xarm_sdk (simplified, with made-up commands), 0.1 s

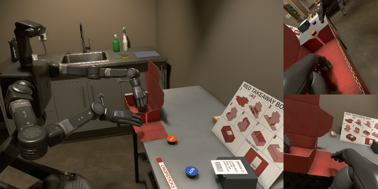R 536 -216 915, 30 43 -85, 95 -15 27, 96, tips 15 -12 123, 21 104 125, 4 106 125, -13 107 121, -29 104 102. L 609 38 867, 0 -1 -100, -22 97 -1, 63, tips 15 -7 124, 21 -86 125, 4 -84 125, -13 -85 121, -27 -88 109. Base. Camera 475 -1257 1530, 11 91 -40, 99 -14 -3
right.set_servo_cartesian([536.0, -216.4, 914.5, 162.5, -27.1, 89.4])
right.set_gripper_position(850)
right.move_thumb(15.4, -12.3, 122.7)
right.move_index(21.1, 104.5, 124.6)
right.move_middle(3.8, 106.0, 125.3)
right.move_ring(-12.7, 106.9, 121.4)
right.move_little(-28.5, 104.1, 102.1)
left.set_servo_cartesian([609.5, 37.8, 866.6, -179.6, -0.1, -167.0])
left.set_gripper_position(555)
left.move_thumb(14.9, -7.3, 123.8)
left.move_index(20.7, -85.6, 125.1)
left.move_middle(4.0, -84.3, 124.5)
left.move_ring(-12.7, -84.8, 121.2)
left.move_little(-27.2, -87.7, 109.5)
base.move(0.0, 0.0, 0.0)

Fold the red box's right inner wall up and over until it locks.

right.set_servo_cartesian([505.6, -214.6, 875.1, 154.7, -26.2, 86.4])
right.move_thumb(15.4, -12.5, 122.6)
right.move_index(20.6, 105.5, 124.6)
right.move_middle(3.7, 106.1, 125.3)
right.move_ring(-12.6, 107.2, 122.0)
left.set_servo_cartesian([608.2, 40.3, 855.3, -180.1, -0.4, -167.0])
left.set_gripper_position(535)
left.move_thumb(14.9, -10.0, 124.2)
left.move_index(20.8, -84.1, 125.3)
left.move_middle(4.1, -85.0, 124.8)
left.move_ring(-12.7, -84.5, 121.3)
left.move_little(-27.2, -87.6, 109.5)
